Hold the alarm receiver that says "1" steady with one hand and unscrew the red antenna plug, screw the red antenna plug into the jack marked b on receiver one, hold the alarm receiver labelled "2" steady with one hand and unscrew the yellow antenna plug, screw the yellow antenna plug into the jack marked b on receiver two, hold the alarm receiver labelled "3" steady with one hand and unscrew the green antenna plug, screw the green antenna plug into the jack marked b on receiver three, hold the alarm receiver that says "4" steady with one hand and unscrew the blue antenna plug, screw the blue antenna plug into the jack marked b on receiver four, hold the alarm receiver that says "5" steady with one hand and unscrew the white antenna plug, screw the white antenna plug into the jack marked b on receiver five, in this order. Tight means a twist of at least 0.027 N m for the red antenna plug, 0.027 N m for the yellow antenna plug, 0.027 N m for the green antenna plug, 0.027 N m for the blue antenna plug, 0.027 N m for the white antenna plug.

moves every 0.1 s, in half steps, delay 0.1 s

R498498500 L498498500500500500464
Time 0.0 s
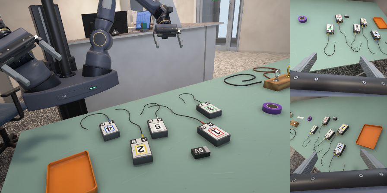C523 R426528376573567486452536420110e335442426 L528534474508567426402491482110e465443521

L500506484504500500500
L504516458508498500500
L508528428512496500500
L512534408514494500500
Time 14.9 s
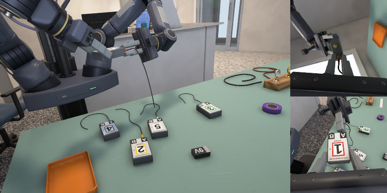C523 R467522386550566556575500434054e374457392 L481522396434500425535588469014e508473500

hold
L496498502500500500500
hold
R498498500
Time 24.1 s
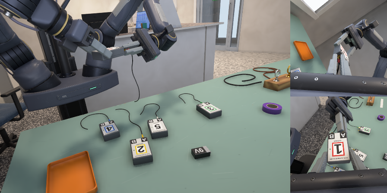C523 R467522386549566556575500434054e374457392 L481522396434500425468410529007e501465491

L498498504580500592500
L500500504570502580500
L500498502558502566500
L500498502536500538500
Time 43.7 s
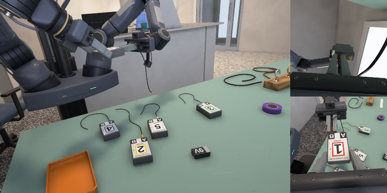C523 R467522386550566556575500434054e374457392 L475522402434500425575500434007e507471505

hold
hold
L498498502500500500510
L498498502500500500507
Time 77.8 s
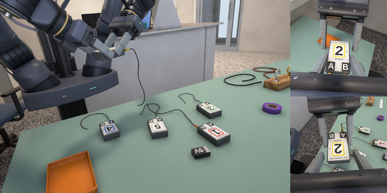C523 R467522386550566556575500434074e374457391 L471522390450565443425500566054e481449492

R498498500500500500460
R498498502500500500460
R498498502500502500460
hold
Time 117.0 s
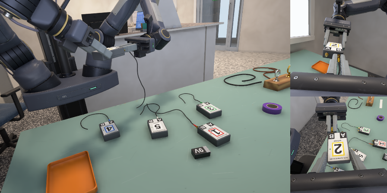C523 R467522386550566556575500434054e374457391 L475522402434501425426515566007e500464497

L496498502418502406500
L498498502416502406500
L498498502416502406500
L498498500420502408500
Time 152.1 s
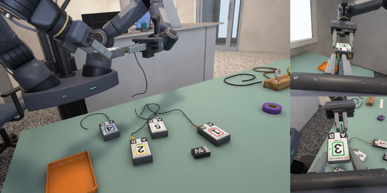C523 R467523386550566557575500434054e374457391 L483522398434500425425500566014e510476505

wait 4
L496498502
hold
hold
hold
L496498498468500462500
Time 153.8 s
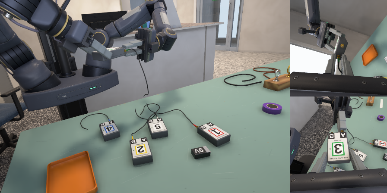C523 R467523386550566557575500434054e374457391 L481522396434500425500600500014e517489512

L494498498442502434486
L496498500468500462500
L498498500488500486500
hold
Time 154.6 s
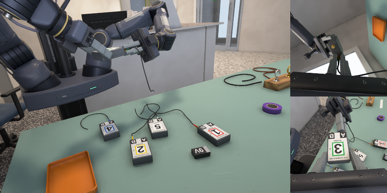C523 R467522386550566557575500434054e374457391 L481522396434501425538587468007e519494514

L498498502532500536500
L498498502564500572500
L496498500578500588500
L496498500576498586500
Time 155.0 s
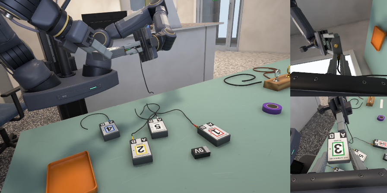C523 R467522386550566557575500434054e374457391 L481522396434501425506600496007e516487511

L498498502578498590500e486468480
L498498502578500588500
L498500500576500588500
L498498500578498588500
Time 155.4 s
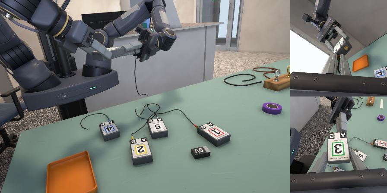C523 R467523386550566557575500434054e374457391 L481522396434501425447571547007e513480506

L498498502578498588500
L498498502576498588500
L498500502578500590500
L498500502578500590500
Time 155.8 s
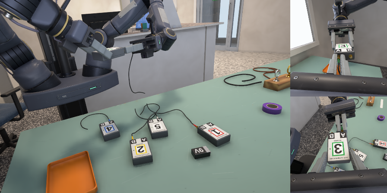C523 R467523386549566557575500434054e374457391 L481522396434501425425493566007e509475502

L498498502578500590500
L498498502578500588500e490488488
L498498502578500588500
L498498502578500588500
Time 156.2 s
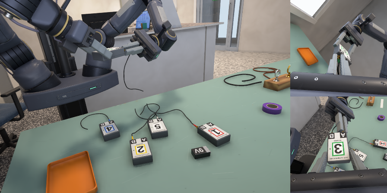C523 R467523386550566557575500434054e374457391 L481522396434500425455419539007e507471499

L498498502578500588500
L498498502576500586500
L498500502570500578500
L498498504558500566500
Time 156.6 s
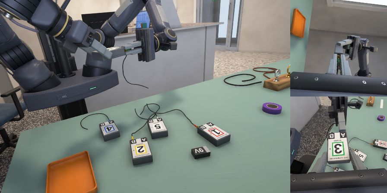C523 R467523386550566557575500434054e374457391 L481522396434500425516402485007e504468496

L498498504534500538500
hold
hold
hold
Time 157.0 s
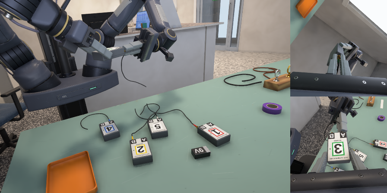C523 R467523386550566557575500434054e374457391 L481522396434501425538414466007e504468495

hold
L498498502498500500510
L498498502498500500507
hold
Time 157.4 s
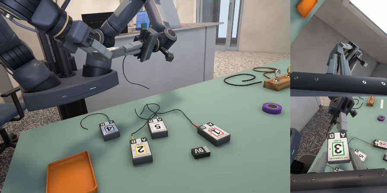C523 R467523386549566557575500434054e374457391 L481522396434500425538414466007e504468495

hold
L498498502500500498500
hold
L498500500482500480500
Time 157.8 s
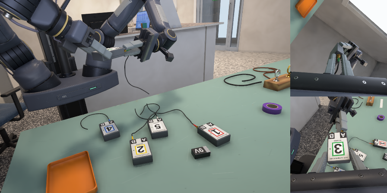C523 R467523386550566556575500434054e374457391 L481522396434501425537414466014e504468496

L498500500452502444500
L498498502430502418500e514514514
L498498502422500410500
L500498502416500406500
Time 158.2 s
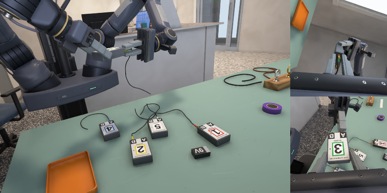C523 R467523386550566557575500434054e374457391 L481522396434501425497400501014e506470498

L498500500418502406500
L498498500420500408500
L498498502420500408500
L496498502418502406500
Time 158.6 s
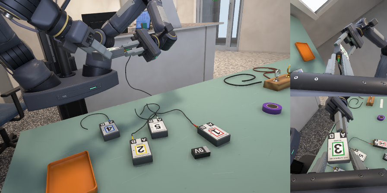C523 R467523386550566557575500434054e374457391 L481522396434501425439441553014e508473501

L496500500420502408500
L498500500418500408500e518530520
L498498502418502408500
L498498502418502406500
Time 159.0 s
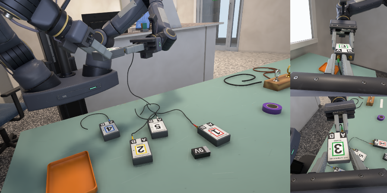C523 R467523386550566556575500434054e374457391 L481522396434501425427525564014e511478505

L498498500418500406500
L498498502418500408500
L498498502418500406500e520542522
L498498500420500408500
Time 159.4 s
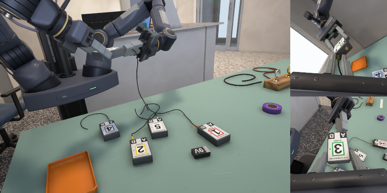C523 R467523386550566556575500434054e374457391 L481522396434500425470592526014e515485509

L498498500420502408500
L496498502420502408500
L496498502420500408500
L498500502420500408500
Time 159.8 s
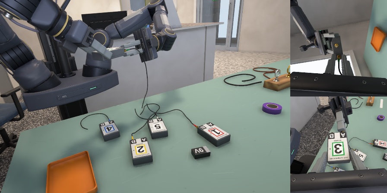C523 R467523386550566557575500434054e374457391 L481522396434500425536588469014e519495514

L498500500420500408500
L498498500424500412500
L498498500436500426500
L498498502454500448486
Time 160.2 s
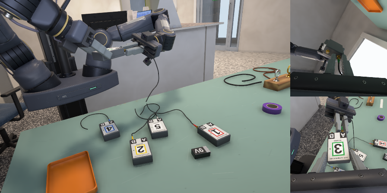C523 R467523386550566557575500434054e374457391 L481522396434501425573522436014e521506517

L498498502480500476500
hold
L496498500
hold
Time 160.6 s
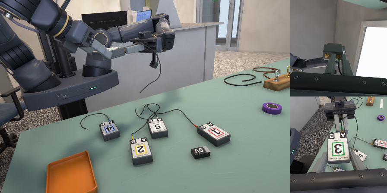C523 R467523386550566557575500434054e374457391 L481522396434501425575500434010e521508518

hold
hold
hold
hold
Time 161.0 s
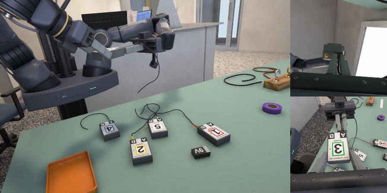C523 R467523386550566557575500434054e374457391 L481522396434501425575500434007e521508518

L496498502532500538500
L496498502566500576500
L496498500580500590500
L496498500578500590500
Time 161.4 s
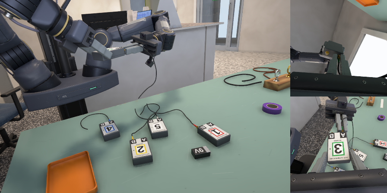C523 R467523386549566557575500434054e374457391 L481522396434501425567546442007e520500516

L496498500578500590500
L496498500580500592500
L496498502580500592500
L496498502580500592500
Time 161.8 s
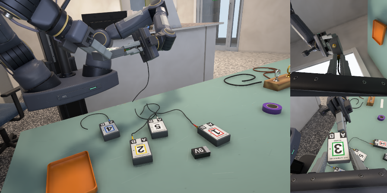C523 R467523386549566557575500434054e374457391 L481522396434501425516598487007e516488511

L496498500580500592500
L496498500578500590500
L498498500580500590500
L498498502580500592500
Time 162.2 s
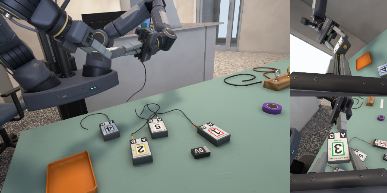C523 R467522386549566557575500434054e374457391 L481522396434501425452577542007e512480506

L496498502580500592500
L496498502580500592500
L498498502580500592500e490484484
L498498500582500592500
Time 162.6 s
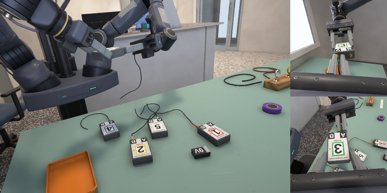C523 R467522386550566557575500434054e374457391 L481522396434501425425499566007e509475502

L498498502580500592500
L498498502580498592500
L498498502580498590500
L498498502582500594500
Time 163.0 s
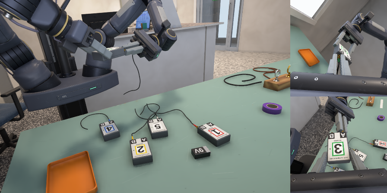C523 R467522386550566557575500434054e374457391 L481522396434501425454421540007e506471499

L498498502580500592500
L500500502578500590500
L500498502570500580500
L500498502558500564500
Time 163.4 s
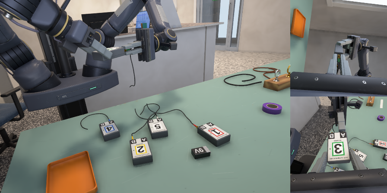C523 R467523386550566557575500434054e374457391 L481522396434500425516402486007e504468496

L498498502534500538500
hold
L500500502502500502500
hold
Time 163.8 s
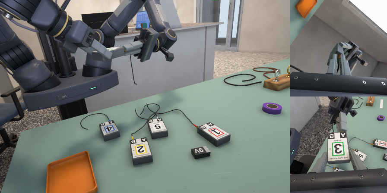C523 R467523386550566557575500434054e374457391 L481522396434500425537414466007e504468495

hold
hold
L498498504500500498510
L498498504500500498507
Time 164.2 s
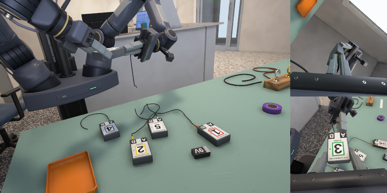C523 R467523386550566557575500434054e374457391 L481522396434500425538414466007e504467495

hold
L500500502500500500500
hold
hold
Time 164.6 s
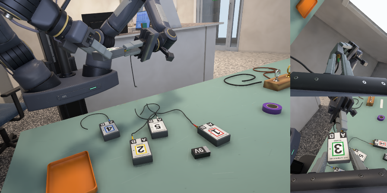C523 R467523386550566557575500434054e374457391 L481522397434501425537414466014e504467495

L496498500490500488500
L496498500460500456500e510510510
L498498502434500424500
L498498502420502410500
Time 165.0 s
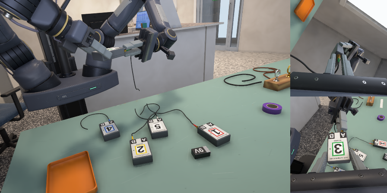C523 R467523386550566557575500434054e374457391 L481522396434500425518403483014e505469497

L498498502420502406500
L498498500418500406500
L498498502418500406500
L496498500418502408500e516522516
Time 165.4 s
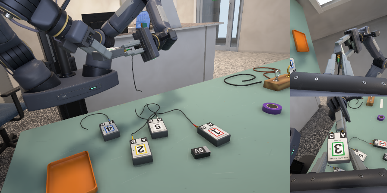C523 R467523386550566557575500434054e374457391 L481522396434501425454420539014e507471500

L496498500418502408500
L498500500420500408500
L498498502420500408500
L498498502420500408500
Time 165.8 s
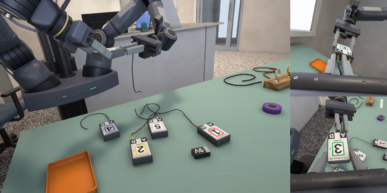C523 R467523386550566557575500434054e374457392 L481522396434501425425497566014e510475503

L498498502418502408500e520530520
L496498500420502408500
L498500500420500408500
L498500502420500408500
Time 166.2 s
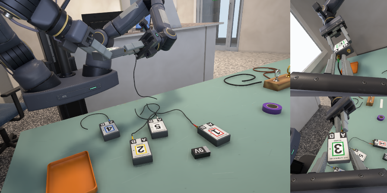C523 R467523386550566556575500434054e374457391 L481522396434501425452576543014e513481508

L498498502420502408500
L496498500420502408500
L498498500420500408500e520552522
L498498502418500406500
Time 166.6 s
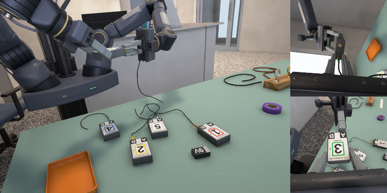C523 R467523386550566557575500434054e374457391 L481522396434501425515598488014e517490512

L498498502420500408500
L496498500420502408500
L496498500422502410500
L498498500432500422500
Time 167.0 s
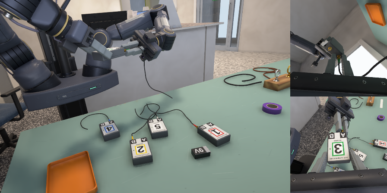C523 R467523386550566557575500434054e374457391 L481522396434501425567546441014e520502516

L498498502448500442486
L498498502472500468500
hold
L496500500500500498500
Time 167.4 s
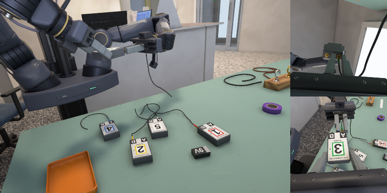C523 R467523386550566557575500434054e374457391 L481522396434501425575501434007e521508517

hold
hold
hold
hold
